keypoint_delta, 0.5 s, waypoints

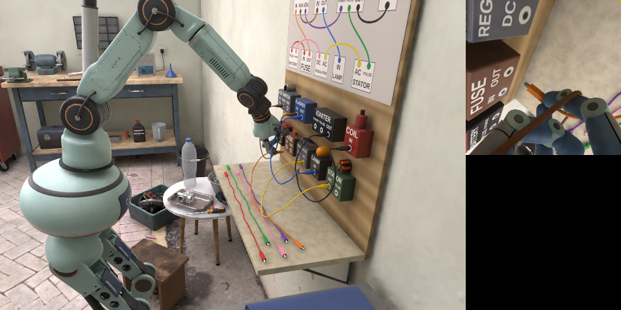R 154 413 1090, 37 87 34, -90 42 -9, 14, tips 0 28 101, 8 5 144, -7 5 144. Base. Camera 547, 0 37 93, 100 -1 0

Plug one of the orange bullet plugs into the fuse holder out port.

R505502509517492491527492497t500500500i489498495m512497493 B500500500
